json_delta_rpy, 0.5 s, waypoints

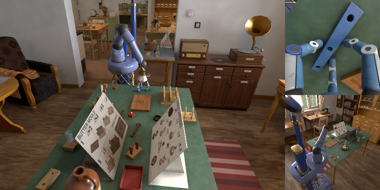R 364 289 15, 0 1 -100, 94 35 1, 51, tips 0 -33 146, 29 16 146, -30 18 146. Base. Camera 1867 427 801, -87 -8 -49, -10 100 1

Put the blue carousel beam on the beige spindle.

{"arm": {"position": {"x": -0.4, "y": 0.1, "z": -0.7}, "rotation": {"roll": 0.1, "pitch": 0.2, "yaw": 0.0}, "grip": 0.26, "thumb": {"thumb_x": 0.0, "thumb_y": 7.9, "thumb_z": 0.0}, "index": {"index_x": -7.4, "index_y": -3.8, "index_z": 0.0}, "middle": {"middle_x": 6.3, "middle_y": -3.2, "middle_z": -0.1}}}
